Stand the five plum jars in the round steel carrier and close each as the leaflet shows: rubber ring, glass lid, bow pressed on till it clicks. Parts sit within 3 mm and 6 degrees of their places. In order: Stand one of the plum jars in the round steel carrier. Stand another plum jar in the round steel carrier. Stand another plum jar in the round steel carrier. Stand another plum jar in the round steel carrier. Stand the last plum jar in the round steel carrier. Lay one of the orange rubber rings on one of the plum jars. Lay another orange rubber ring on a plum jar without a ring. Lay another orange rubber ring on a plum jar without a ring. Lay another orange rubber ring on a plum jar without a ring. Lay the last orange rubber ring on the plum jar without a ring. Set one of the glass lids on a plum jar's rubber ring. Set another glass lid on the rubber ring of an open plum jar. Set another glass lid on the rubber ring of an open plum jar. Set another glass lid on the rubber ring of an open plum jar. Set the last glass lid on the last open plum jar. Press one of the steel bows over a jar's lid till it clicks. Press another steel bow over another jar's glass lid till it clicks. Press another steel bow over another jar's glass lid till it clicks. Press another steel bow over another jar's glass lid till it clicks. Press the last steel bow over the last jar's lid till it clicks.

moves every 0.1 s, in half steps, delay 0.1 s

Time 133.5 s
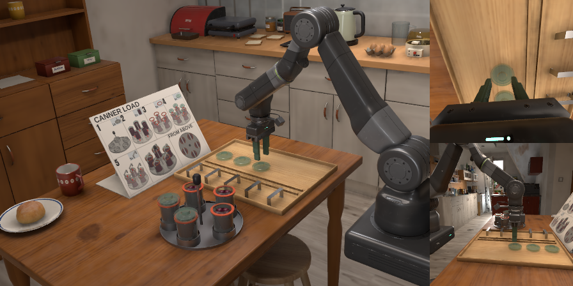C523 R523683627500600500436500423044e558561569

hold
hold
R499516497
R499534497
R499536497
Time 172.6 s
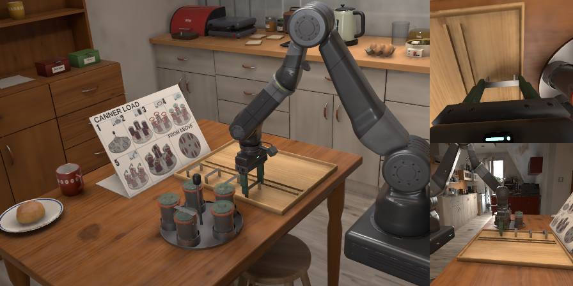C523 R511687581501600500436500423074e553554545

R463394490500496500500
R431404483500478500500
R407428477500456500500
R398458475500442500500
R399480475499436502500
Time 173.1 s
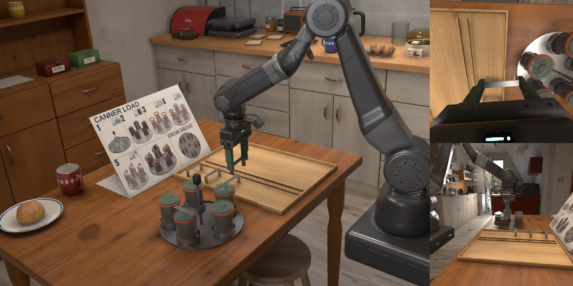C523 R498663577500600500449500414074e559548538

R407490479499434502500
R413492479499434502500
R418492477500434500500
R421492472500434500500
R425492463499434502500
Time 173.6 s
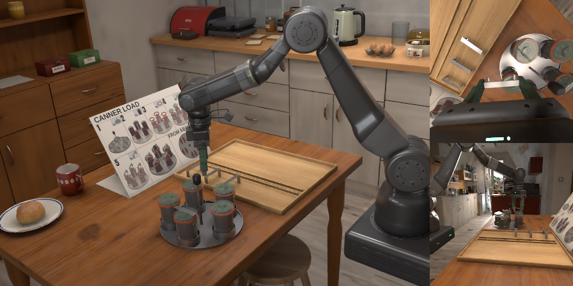C523 R473660571501600500508500400074e545556536

R428494449499434502500
R437492431499436502500
R444492419499438502500
R454496416499446502500
R465504426500460500500
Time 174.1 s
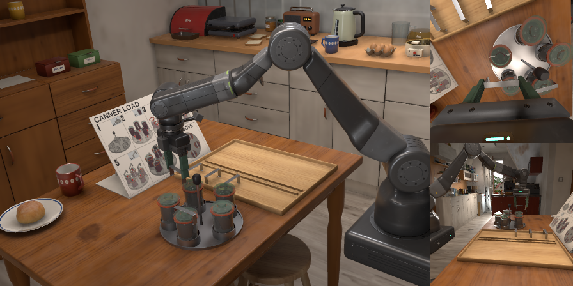C523 R454658556500600500563500422074e535564529

R478516451500478500500
R493526477
R500518496499500502500
R503504499
hold
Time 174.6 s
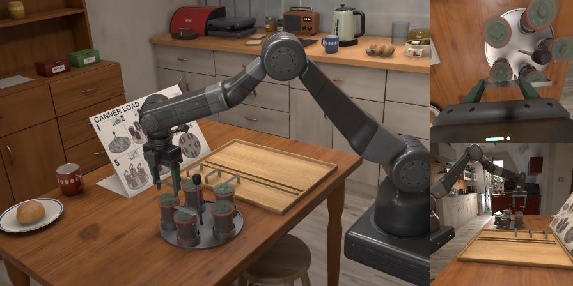C523 R448662545500600500577500436074e531568524

hold
R502512501
R502526501
R502534501
R504530500
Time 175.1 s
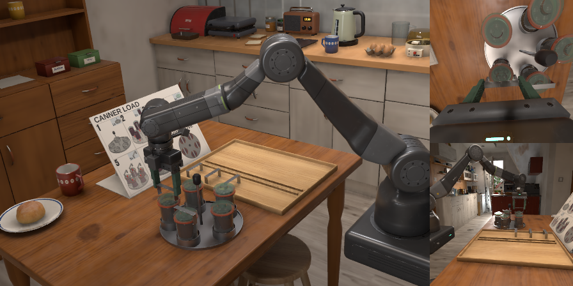C523 R448666545500600500577500436074e530569524

R504526500
R502520501
R502510501
R502502501
hold
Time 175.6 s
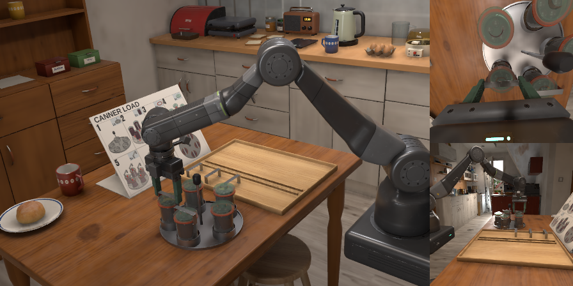C523 R448672545500600500577500436074e528571524

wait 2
R503508499
R503516499
R503518499
R503516499
R502508501
R502500501
R502492501
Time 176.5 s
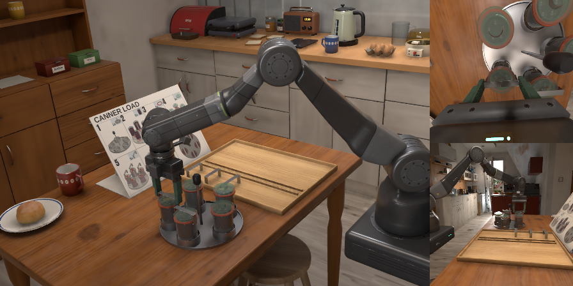C523 R448672545500600500577500436074e528571524

R503488499
R503486499
hold
hold
hold
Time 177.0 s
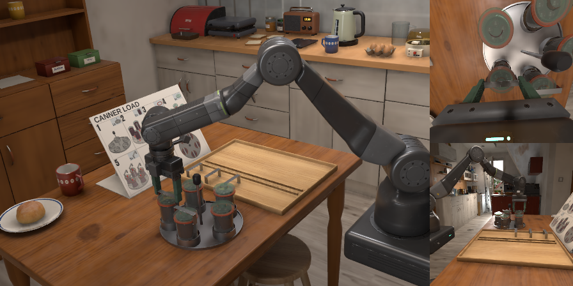C523 R448671545500600500577500436074e528570524

R502502501
R502508501500500500518
hold
hold
hold
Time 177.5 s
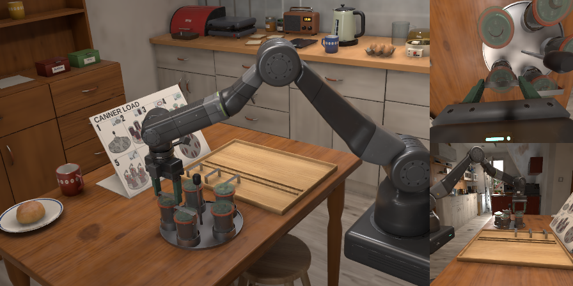C523 R448672545501600500577500436086e528571524

hold
R504500500
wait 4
R502498501
hold
hold
hold
R504470502
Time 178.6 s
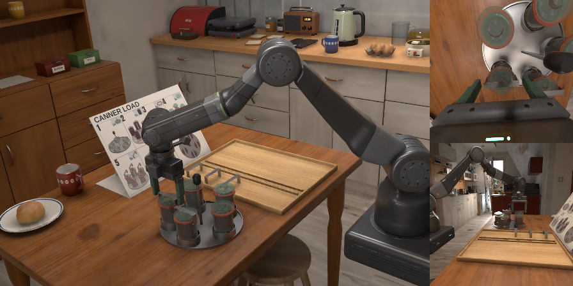C523 R448672545501600500577500436092e528571524

R505442504
R510424513499502502500
R513424525500504500500
R520450544500514500500
R525482552500524500500
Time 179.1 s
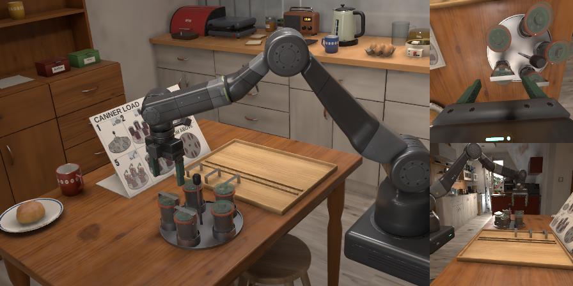C523 R450657549500600500575500434092e533566525

R527504553500530500500
R528510551500534500500
R538518558500546500500
R551522564500558500500
R558522562500562500500
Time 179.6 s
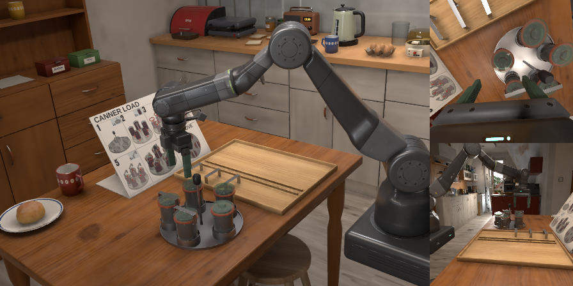C523 R458659564500600500548500412092e536563532

R559520554500564500500
R562520549502564501500
R562520547503564499500
R564520548500564500500
R566522549500564500500
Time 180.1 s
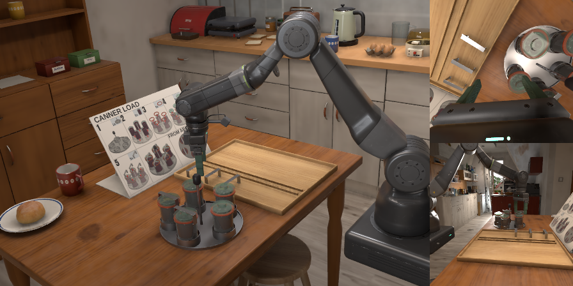C523 R474665578500600500490500401092e543559539

R571524553500564500500
R574526554500560500500
R573534554500552500500
R564540548500540500500
R542542529501522498500
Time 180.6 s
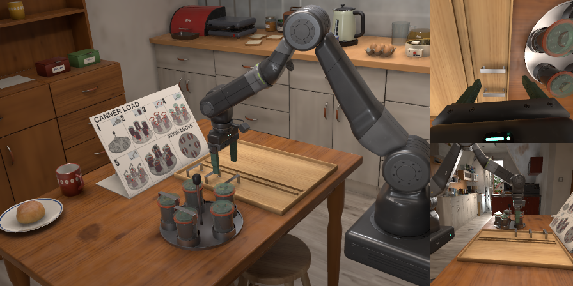C523 R492674592500600500440500420092e549557547

R519534511
R504520502
hold
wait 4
R501498498
hold
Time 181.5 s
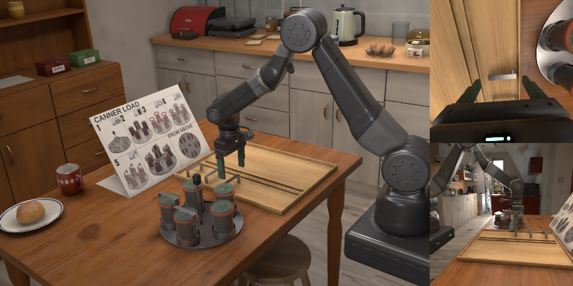C523 R496680595500600500436500423092e548559550

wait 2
R500522500
R498544499
R498544499
R501528498499498502460
R503514499499498502460
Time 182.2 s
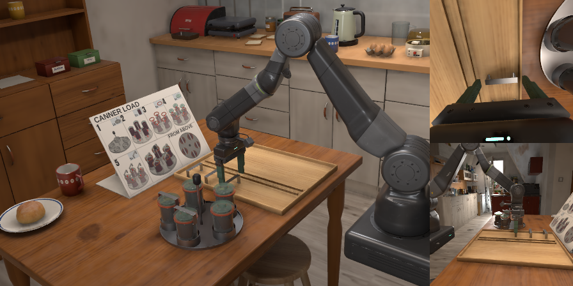C523 R495687595501600500436500423092e544562552

R502506501500500500460
hold
hold
R503498499500500500460
R503500499500500500490
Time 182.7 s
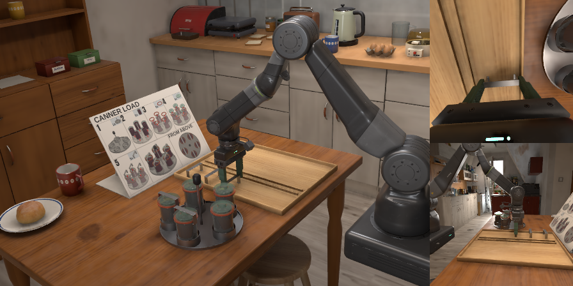C523 R495689595500600500436500423074e543563553

R501500498500500500490
R501498498500500500490
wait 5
R502472501
R502440496
R499408482
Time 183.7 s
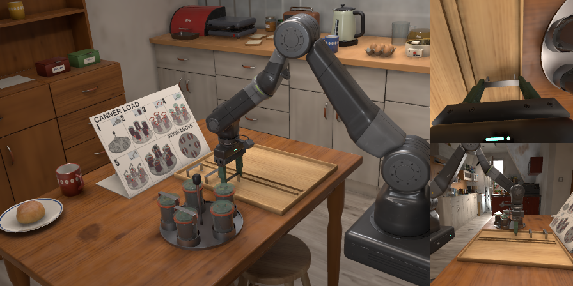C523 R495685595500600500436500423074e544562552

R497394462500496500500
R493404436500478500500
R491426415500456500500
R491456411500442500500
R491476415500436500500
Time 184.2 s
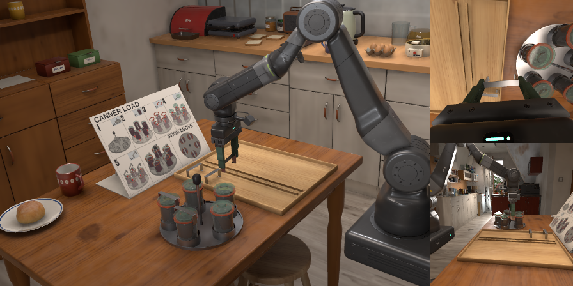C523 R493662579500600501454500411074e556551540

R493488422498436499500
R493492427498436499500
R492492429499436502500
R492494429499436502500
R495492428500436500500
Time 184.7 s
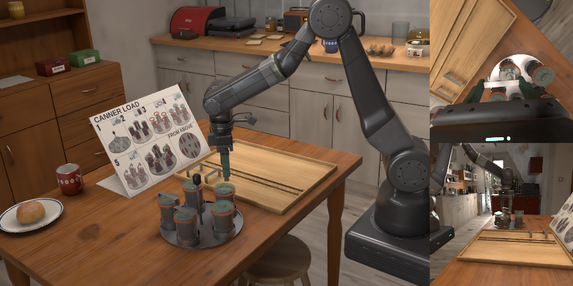C523 R490660559500600500513500401074e559547530

R494492425500436500500
R493492421498436499500
R492494418498436499500
R492496418500444500500
R492502424499458502500
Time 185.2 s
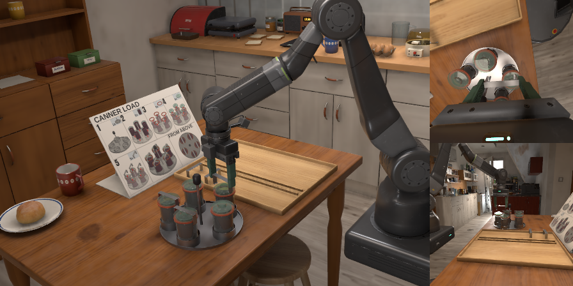C523 R488658538500600500566500425074e561546521

R496516450499476502500
R499526478
R501518494
hold
R504498502
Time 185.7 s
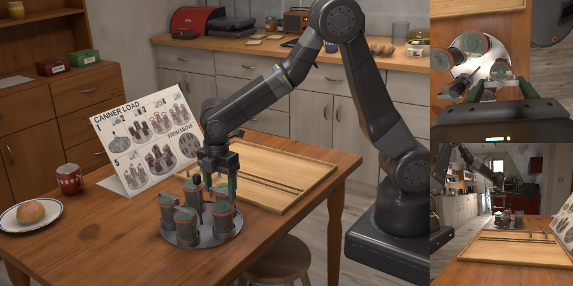C523 R487662529500600500577500436074e559547517

hold
hold
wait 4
R504512502
R504528502
R502534501
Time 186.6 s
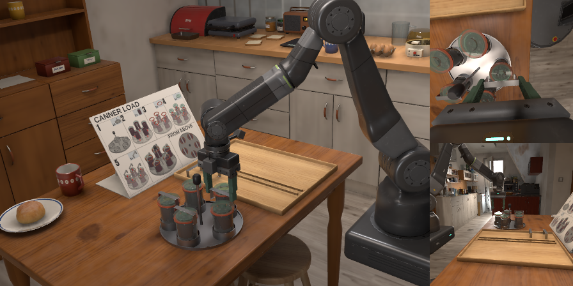C523 R487664529500600500577500436074e558547517

R502532501
R502526501
R502520501
R502510501
hold
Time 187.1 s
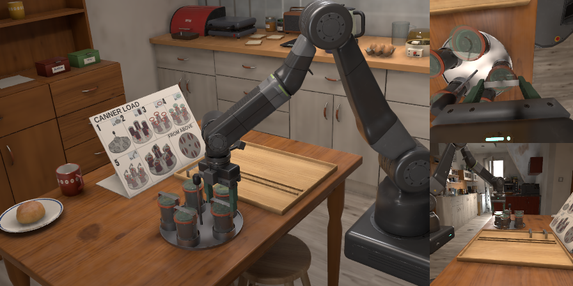C523 R487672529500600500577500436074e554550517

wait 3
R502508501
R502516501
R502518501
R502514501
R502508501
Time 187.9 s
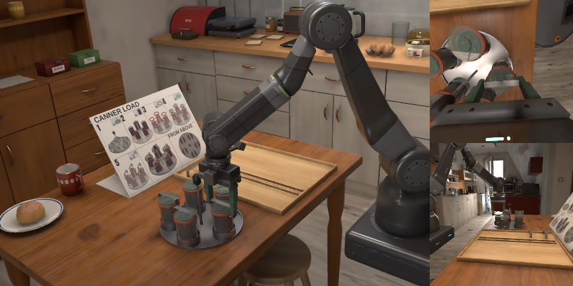C523 R487672529500600500577500436074e553550516

R502500501
R502492501
R502486501
hold
hold
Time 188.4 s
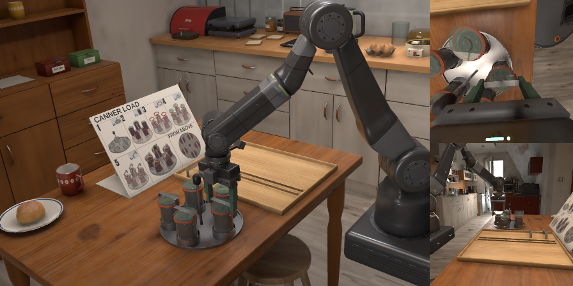C523 R487671529500600500577500436074e554550517

hold
R502502501
R502508501500500500518
hold
hold
hold
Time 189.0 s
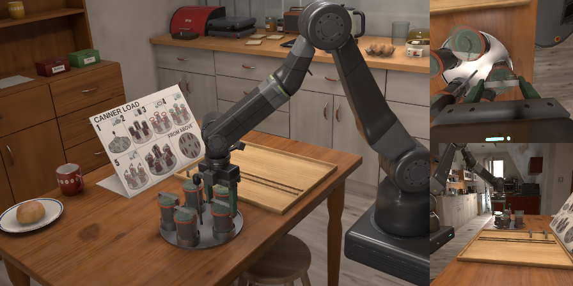C523 R487672529500600500577500436074e553550517

hold
hold
R504500500
hold
hold
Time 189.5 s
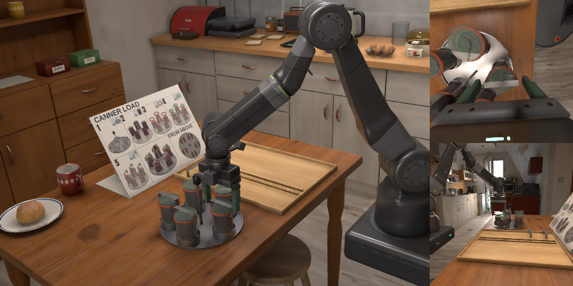C523 R487672529500600500577500436092e553550517

R502498501
hold
R502494501
R502470501
R504444506
R514428523500504500500
R521426542500508500500
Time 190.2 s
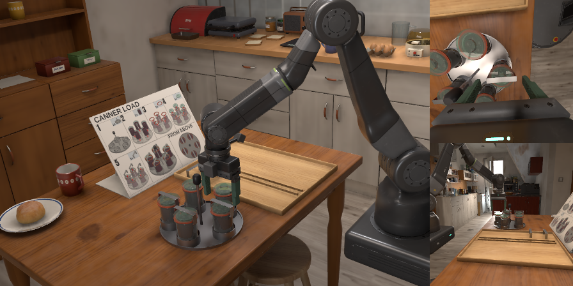C523 R487664530500600500577500436092e557548517

R529452554500516500500
R532484558500524500500
R528504556500528500500
R523510558500530500500
R520516574500544500500
